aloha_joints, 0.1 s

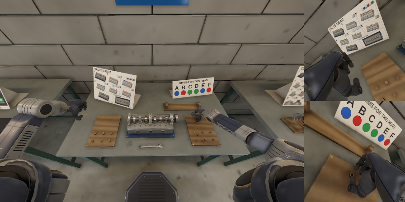R joints 62 61 -111 66 41 -29 45, 557 -365 20, 0 1 -100, 99 -14 0, 11, tips 17 29 106, 17 65 108, 7 43 74, -10 40 66, -21 39 60. L joints 93 63 -81 106 60 -68 9, 447 402 243, 0 0 -100, -100 -1 0, 20, tips 17 -22 106, 17 -72 108, 6 -43 74, -10 -40 66, -22 -39 60. Torso joints 684. Base. Head 0 49. Camera 111 0 742, 66 0 -75, 0 -100 0
[1.618, 1.105, -1.422, 1.852, 1.049, -1.183, 0.164, 0.21, 0.017, -0.022, 0.106, 0.017, -0.072, 0.108, 0.006, -0.043, 0.074, -0.010, -0.040, 0.066, -0.022, -0.039, 0.060, 1.081, 1.073, -1.944, 1.159, 0.709, -0.510, 0.779, 0.11, 0.017, 0.029, 0.106, 0.017, 0.065, 0.108, 0.007, 0.043, 0.074, -0.010, 0.040, 0.066, -0.021, 0.039, 0.060, 0.684, 0.000, 0.000, 0.000, 0.001, 0.851]

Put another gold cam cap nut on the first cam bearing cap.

[1.618, 1.105, -1.422, 1.853, 1.050, -1.183, 0.163, 0.22, 0.017, -0.022, 0.106, 0.017, -0.072, 0.108, 0.006, -0.043, 0.074, -0.010, -0.040, 0.066, -0.022, -0.039, 0.060, 1.066, 1.051, -1.955, 1.118, 0.692, -0.478, 0.791, 0.11, 0.017, 0.029, 0.106, 0.017, 0.065, 0.108, 0.007, 0.043, 0.073, -0.010, 0.040, 0.066, -0.021, 0.039, 0.059, 0.683, 0.000, 0.000, 0.000, 0.001, 0.851]
